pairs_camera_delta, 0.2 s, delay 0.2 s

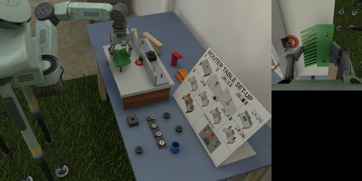R -77 -181 1364, -1 70 71, -96 19 -19, 82. Base. Camera 1030, 1 -70 -71

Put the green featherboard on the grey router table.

position x=+7 y=+10 z=+2 rotation rx=-0.1 ry=+0.2 rz=-0.1 grip=-10 | base forward=+0 left=+0 turn_left=+0.0
